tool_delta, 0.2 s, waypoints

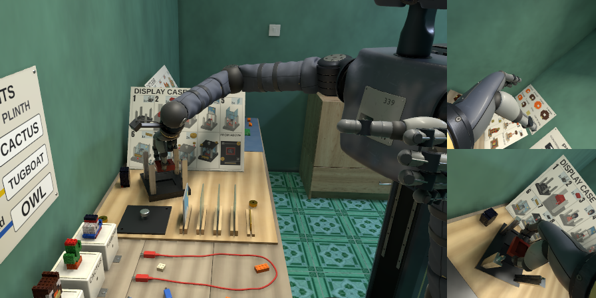R -180 502 1035, -1 100 3, -37 -3 93, 41, tips 15 19 124, 24 76 125, 6 75 125, -10 42 56, -22 42 51. L 155 127 336, -98 -14 -12, -15 22 97, 96, tips 15 12 123, 21 -106 124, 4 -106 125, -13 -107 122, -28 -104 102. Base. Camera 608, 1 40 92, 100 -3 0

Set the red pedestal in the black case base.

R500500504500500499485t501516497i498492499m500491498r500500500l501499501 L500500500 B500500500
